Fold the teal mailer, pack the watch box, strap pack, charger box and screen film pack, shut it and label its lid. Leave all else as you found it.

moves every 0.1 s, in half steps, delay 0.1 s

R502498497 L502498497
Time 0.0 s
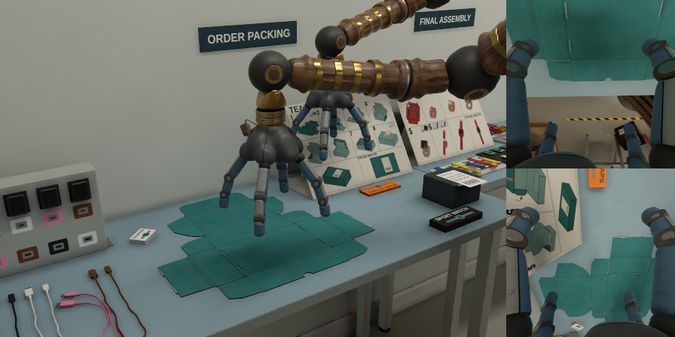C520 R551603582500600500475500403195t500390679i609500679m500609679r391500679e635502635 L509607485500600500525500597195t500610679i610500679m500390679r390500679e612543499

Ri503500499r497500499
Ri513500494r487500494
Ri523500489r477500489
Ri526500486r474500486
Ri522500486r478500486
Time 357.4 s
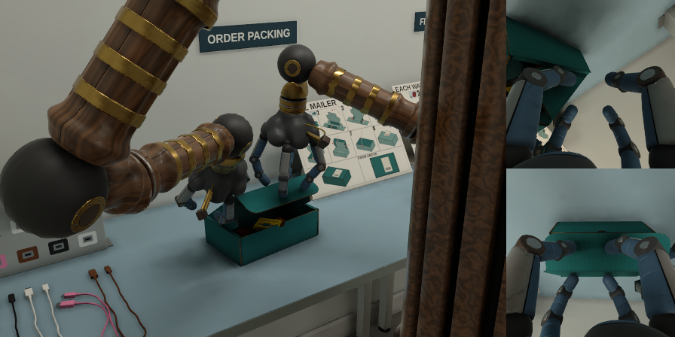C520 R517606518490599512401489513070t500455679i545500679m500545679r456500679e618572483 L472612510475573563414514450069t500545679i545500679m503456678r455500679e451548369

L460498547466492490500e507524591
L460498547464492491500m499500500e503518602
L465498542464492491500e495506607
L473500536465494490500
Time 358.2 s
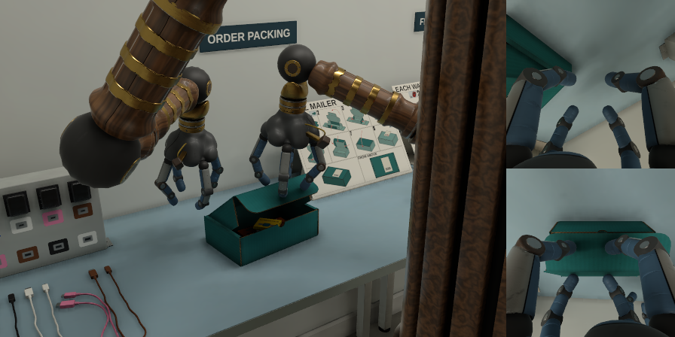C520 R517606518490599512401489513070t500455679i545500679m500545679r456500679e618572483 L458617524490599513420500439070t500545679i545500679m500456679r455500679e449551410

L509560500483500486500
L511552497
R503498495 L512540495500500500500
R486498483503500502500i499500499 L509522496
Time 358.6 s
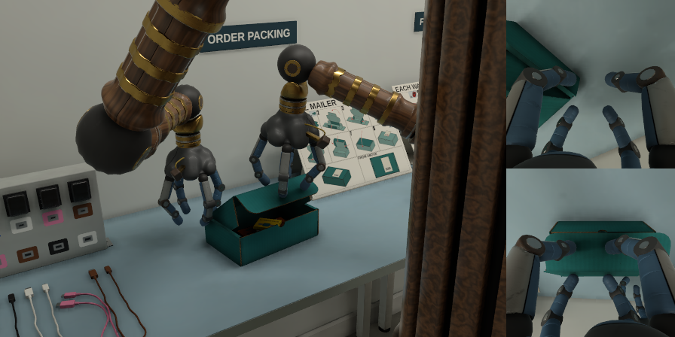C520 R517607518490599512401489513070t500455679i545500680m500545679r456500679e618572483 L460630524500600500420500439070t500545679i545500679m500456679r455500679e451550421

R466500467507500504500
R455500457509500505500
R452498455508500507500i502500500
R452498455508500507500
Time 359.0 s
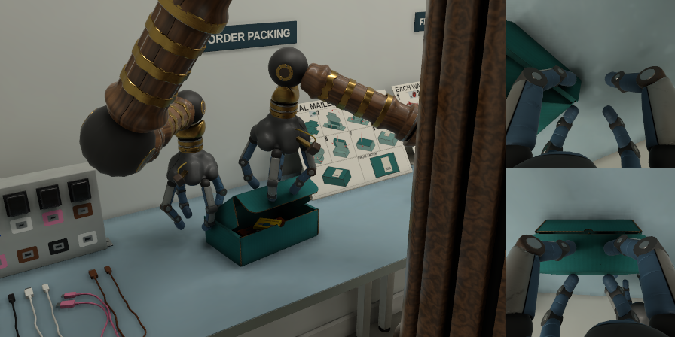C520 R509606511488598517402486512070t500455679i543500678m500545679r456500679e615572482 L461632524500600500420500439070t500545679i545500679m500456679r455500679e452551421

R455498457508500507500
R471498470
Ri501501501
hold
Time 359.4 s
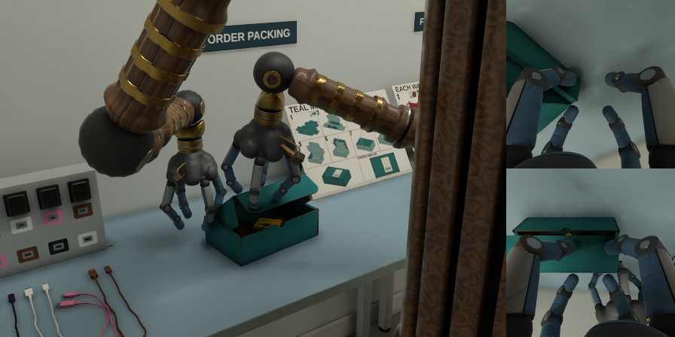C520 R500606504485597521402482512070t500455679i545500678m500545679r456500679e610571484 L461632524500600500420500439070t500545679i545500679m500456679r455500679e452551420

hold
hold
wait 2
L503498499
hold
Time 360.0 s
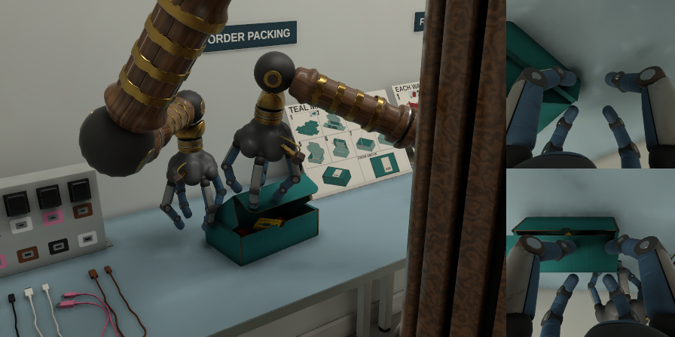C520 R501606504485597521402482512070t500455679i545500679m500545679r456500679e610571483 L461632524500600500420500439070t500545679i545500679m500456679r455500679e452551420

hold
R504500497508500507500e514502499
R505500496515500510500e530502500
R506500497517500511500e535498515
R507502495517500511500e534492537
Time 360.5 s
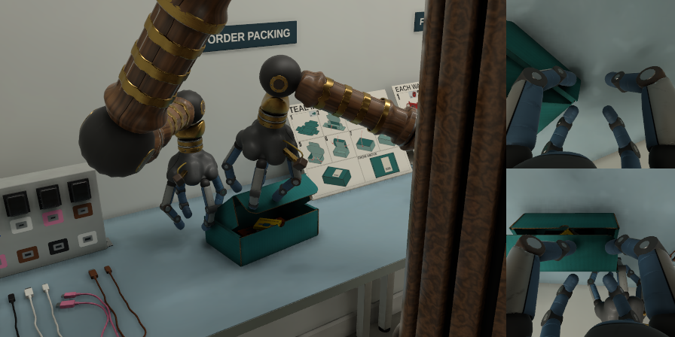C520 R501606504480594527403476510070t500455679i545500679m500545679r456500679e613571483 L461632524500600500420500439070t500545679i545500679m500456679r455500679e452551420

R507502495518500512500
R506504497519500515500 L504498500
R507506495524500518500i500499500e536480559
R508508493528500520500e532478561 L503498499
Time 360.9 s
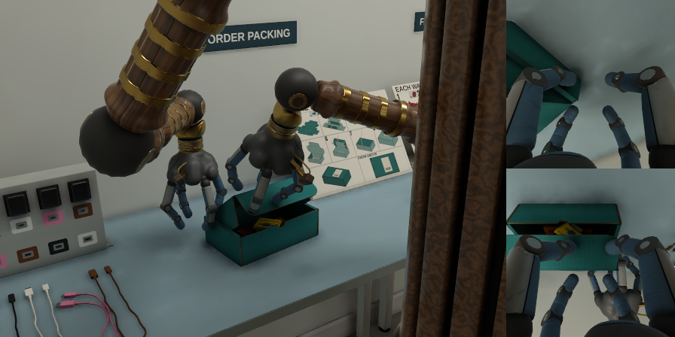C520 R501606504470586540407465506070t500455679i545501679m500545679r456500679e621569492 L461632524500600500420500439070t500545679i545500679m500456679r455500679e452551421

R506508494523500517500
R504510497514500512500
R498512503508498507500i500499500
R494514510502500501500i500498500
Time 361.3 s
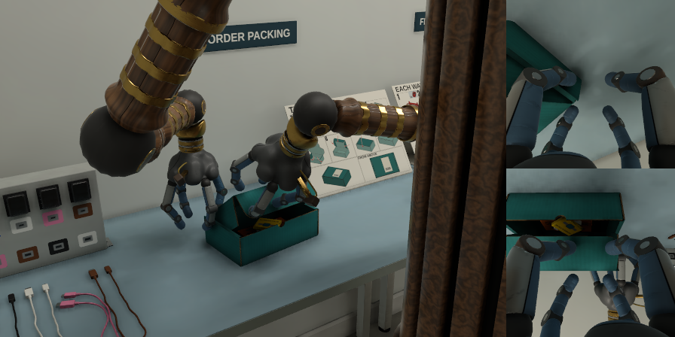C520 R501608503460575552412453499070t500455679i544501679m500545679r456500679e627565502 L461632524500600500420500439070t500545679i545500679m500456679r455500679e452551421

R491514516496500495500
R489514517492500493500
R489516517492500493500
R492514514495500497500 L503498499
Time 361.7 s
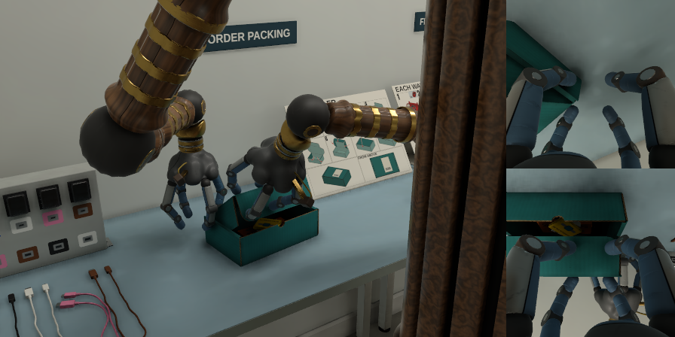C520 R499611506463579549410456501070t500455679i544500678m500545679r456500679e625566501 L461632524500600500420500439070t500545679i545500679m500456679r455500679e452551421

R497508510498500499500i501499501
hold
Ri501500501
Ri501501500r500500499
R500504500
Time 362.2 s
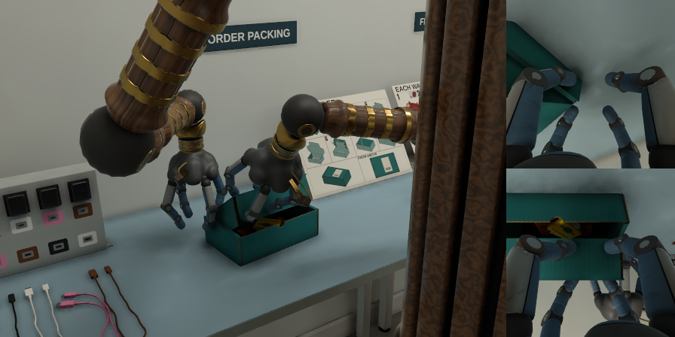C520 R498613508463580548410457502070t500455679i545498679m500545679r456500679e624566500 L461632524500600500420500439070t500545679i545500679m500456679r455500679e452551421

R497514505i501502500
R496526507503502502500
R500532500512502507500
R507530492515500510500i500502501m501499500
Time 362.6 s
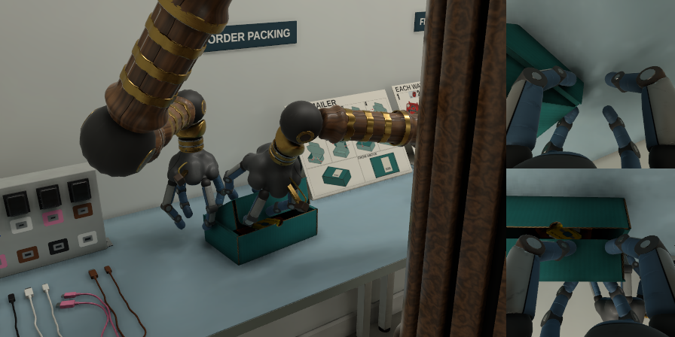C520 R497617509463579549410457502071t500455679i545499679m499545679r455501678e624566500 L461632524500600500420500439070t500545679i545500679m499455679r455500679e452551421

R511518488
R512508486500500500500r500499501 Lm502500500
R509502489487500490500i499502500m502498499
R503498495474500481500i498502500m503497499r501497500
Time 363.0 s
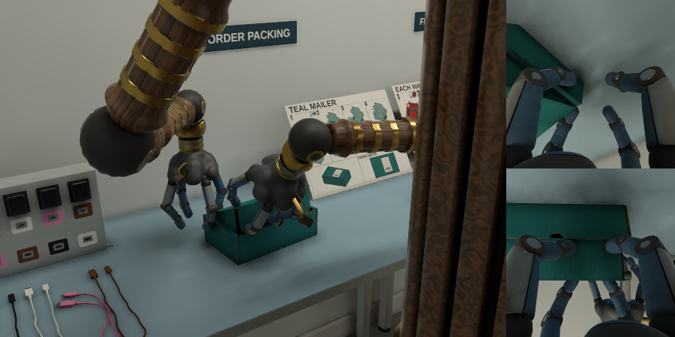C520 R499620507462577551410455501072t500455679i546501680m498547680r454501679e626566501 L461632524500600500421500439070t500545679i545500679m499455679r455500679e452551421

R501500498464500473500i498500500m503496499e466518454
R506504501460500469500 Lm502500500
R521508507460500469500i500499499m503497499r501498500
R530512512461500471500m502496499r501500500
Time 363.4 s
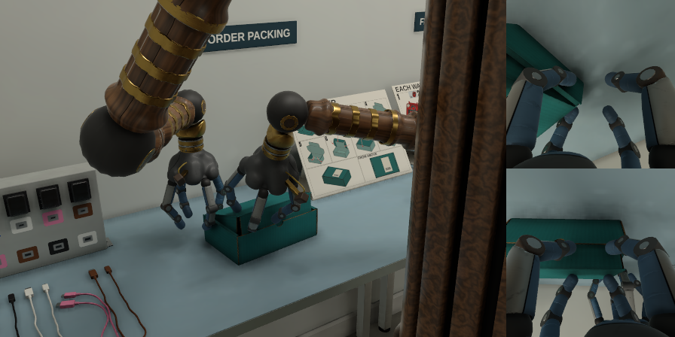C520 R501621506481594527403477510072t500455679i544501679m500546679r455499679e618569492 L461632524500600500421500439070t500545679i545500679m500455679r455500679e452551421

R529518514466500474500
R524520511472500480500r500501500
R518522508477500483500m500497499 Lm502501499
R513522505483502486500m499498500
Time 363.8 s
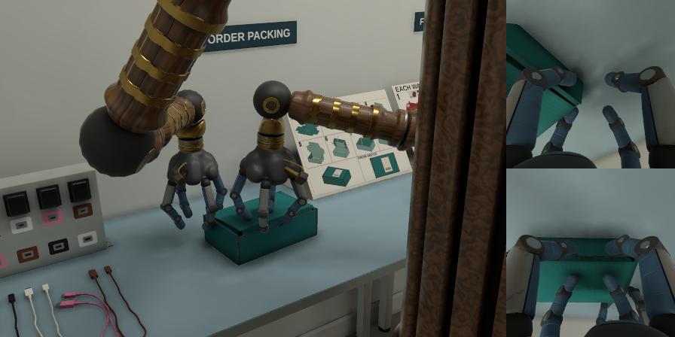C520 R506625508495600507401494513069t500455679i545500679m502543678r456500679e613569491 L461632524500600500421500439070t500545679i545500679m500455679r455500679e452551421

R508512502490500492500m498500500
R504500500497500498500m498502501 L501498498
R503490499 L496492500m501500500
R503480499r498499501 L487484502
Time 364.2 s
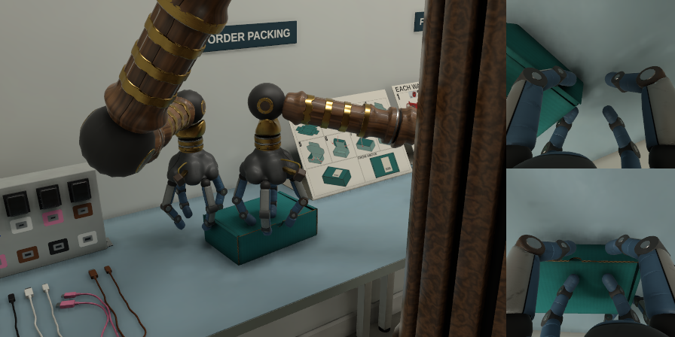C520 R507627508500600501401500514068t500455679i545500679m500543678r456500679e610568495 L461632524500600500420500439070t500545679i545500679m501455678r455500679e452551421

R508468502r499500500 L482470504
R512460507m500501500 L477452504m499500501
R522450514 L473426503
R524450515 L473418503e466470508
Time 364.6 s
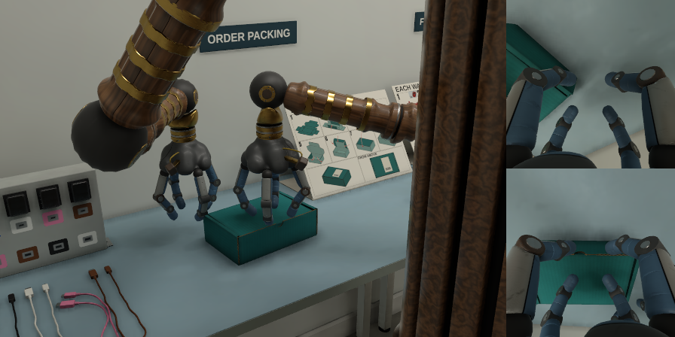C520 R509619509500600501401500514070t500455679i545500679m500544679r455500679e611567496 L456624525500600500421500439070t500545679i545500679m501455679r455500679e450548421

R516470509 L486448501
hold
hold
hold
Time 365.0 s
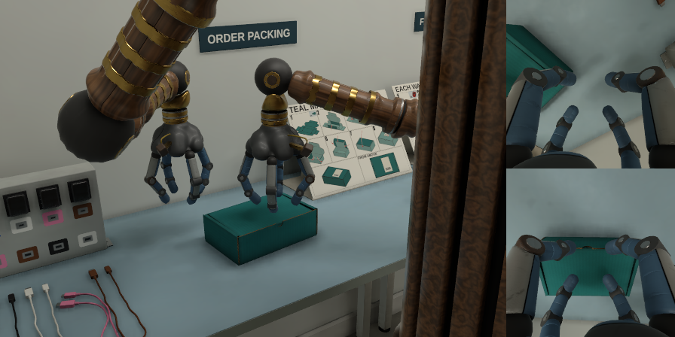C520 R511614511500600501401500514070t500455679i545500679m500545679r455500679e612567497 L453615526500600500420500439070t500545679i545500679m500455679r455500679e445545421

hold
R534496510t500501500m500499500r501500500e515512465 L505490496500496500500t500499500i499500500m500502500r501500500
R563492519t500507500i494500500m500493500r507500500e524526415 L506480494500490500500t500494500i493500500m500508500r507500500
R560494515t500512500i489500500m500488500r512500500e515526408 L507480492500490500500t500488500i488500500m500513500r512500500
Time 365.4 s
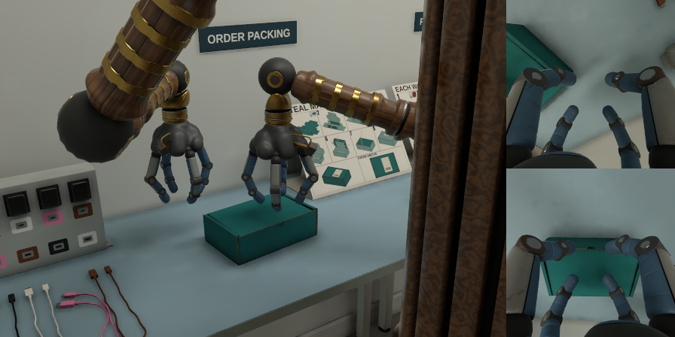C520 R515614513500600501401500513069t500456679i545500679m500544679r455500679e613568494 L453614525500600500422500438068t500544679i544500679m500456679r456500679e445545421

R544500508t500512500i489500500m500488500r512500500e500516427 L506488494500494500500t500488500i488500500m500513500r512500500
R535504510t500512500i488500500m500487500r512500500e489512432 L502492497500496500500t500488500i488500500m500513500r513500500
R533504511t500506500i493500500m500494500r505500500e475510413 L501492498500496500500t500490500i489500500m500507499r511500500
R532504509t500505500i495500500m500494500r506500500e461504398 L501492498500496500500t500495500i494500500m500507499r506500500
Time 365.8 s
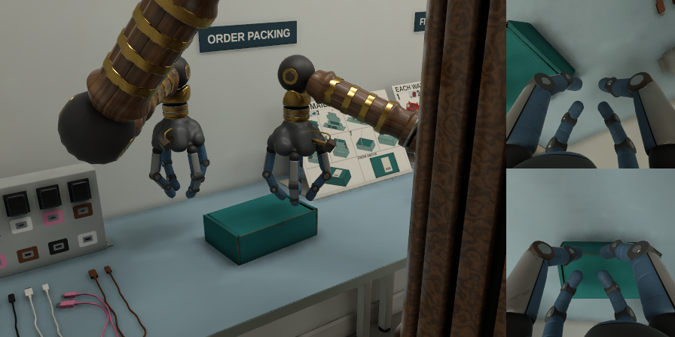C520 R524614516499600500401499513040t500470679i532500679m500530679r469500679e614573474 L454611524500600500425500434039t500530679i531500679m500471680r470500679e445545420

R533502507t500502499i498500499m500497499r503500499e458498406 L502490497500496500500m500502499r502500499
R548504513t500507497i492500496m500490496r510500496 L505486496500494500500t500494498i491500496m500511496r510500496
R572506522t500502499i498500499m500497499r502500499 L506482494500492500500t500498500i498500500m500502500r502500500
R589510529503504499500t500499501i499500501m500501501r500500501 L507480492499488502500t500495498i492500497m500507497r508500497
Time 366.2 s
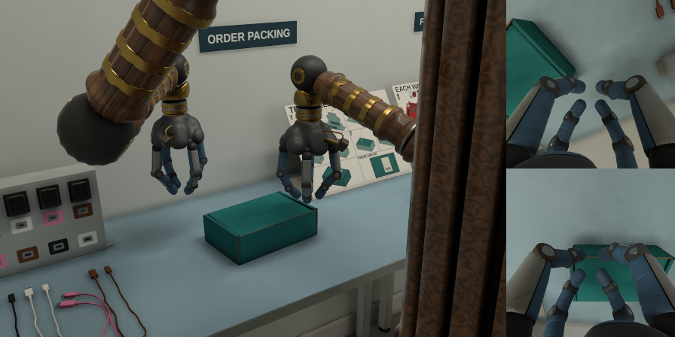C520 R532614519499600500401499513028t500476677i526500677m500524677r476500677e606573452 L454609524500600501428501431026t500523678i523500678m500478677r478500678e445545420

R597510536504510500500m500504502 L508480490499486502500t500501501i502500502m500497502r497500502
R600508537506518501500e486490447 L507484488500486500500t500501501i502500501r498500501
R601506536508528502500e480488450 L504486484500484500500
R601504536509536505500e480486457 L505488482500484500500
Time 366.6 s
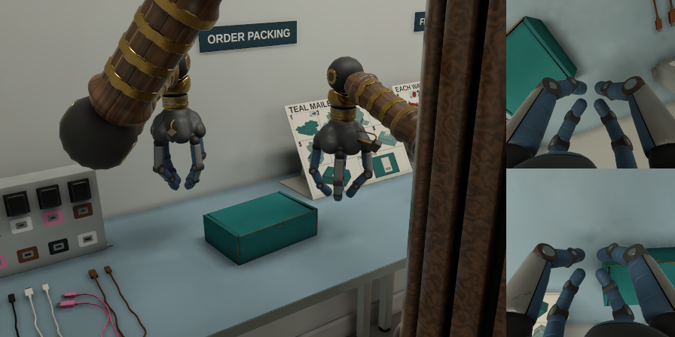C520 R553617527497600503403497523033t500474679i527500679m500526679r473500679e603571437 L455605521500600500435500424026t500523679i523500679m500477678r477500678e446547418

R601502536510540508500e480486466 L506488481500484500500
R603500537510544508500e478488474 L506488481500484500500
R603498537509546509500e476490482 L505488482500482500500
R603496537509548512500e474492490 L505490482500482500500
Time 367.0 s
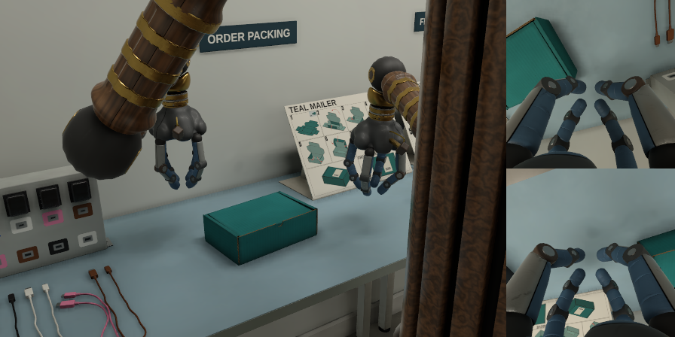C520 R577617537492599511417487555033t500474679i527500679m500526679r473500679e596567427 L456603517500600501447501415027t500524679i524500679m500477679r477500679e449550414

R602496534509552512500e474494497 L504496480497484501500
R602494531508552514500e485498506 L504500477497484501500
R602492531509552517500e491502516 L502500476500484500500
R602492531508550518500e491506525 L504500477500484500500
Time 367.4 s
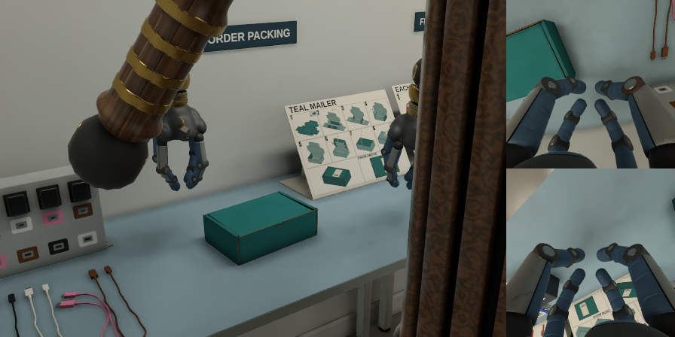C520 R598616544487597521446475581033t500474679i527500679m500526679r473500679e592566428 L456603512500600500458500409027t500524679i524500679m500477679r477500679e452553410

R603490530507550520500e490506535 L504500477500482500500
R603488530504550521500e496508544 L504502477500484500500
R602488527504548521500e507512550 L501502478499486502500
R603488525504544521500e517514551 L503502479499486502500
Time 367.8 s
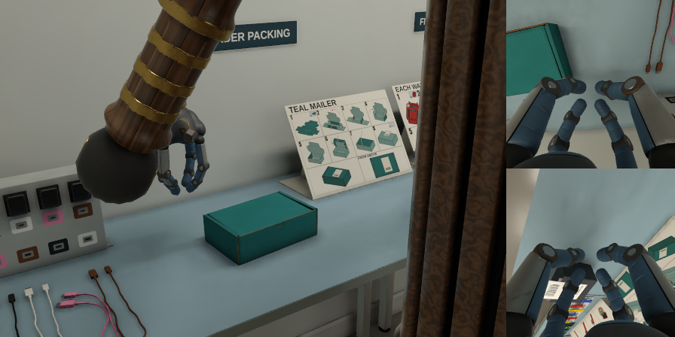C520 R617613551482594529479467592033t500474679i527500679m500526679r473500679e591568434 L456603508500600501468501405027t500524679i524500679m500477679r477500679e455555407

R603488525503540520500e527516554 L502504480500486500500
R603488525503536520500e538516555 L501502482500488500500
R598488522502532517500e544516552 L501502482498490499500e498500487
R590492520501526514500e548512545 L502504480498490499500e490494485
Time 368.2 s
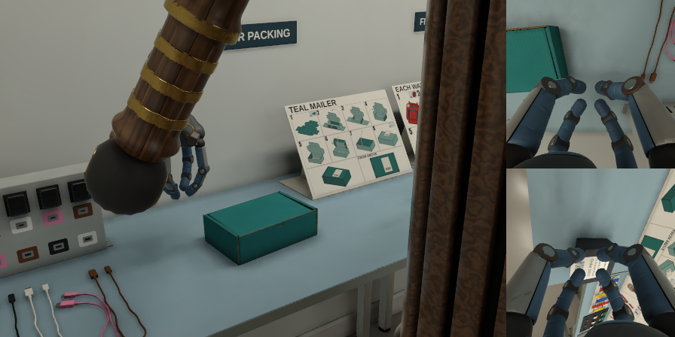C520 R642611557477590538516465592033t500474679i527500679m500526679r473500679e599572449 L456604504500600501479501402027t500524679i524500679m500477679r477500679e459558402

R577500518500520512500e546510537 L500504479500490500500e491494483
R557504513500514509500 L501504482500492500500e493496487
R528504507
L500498496500498500500
